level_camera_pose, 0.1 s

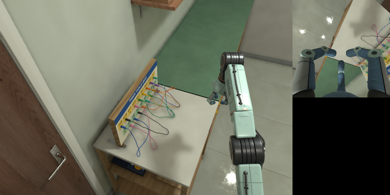R 292 827 718, -6 100 3, -87 -6 49, 28, tips 0 -22 133, 19 11 133, -19 11 133. Base. Camera 1198, -4 73 68, 100 6 0
R573707429494600503413494549028t500500500i500500500m500500500 B500500500

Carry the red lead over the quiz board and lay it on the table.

B527529500
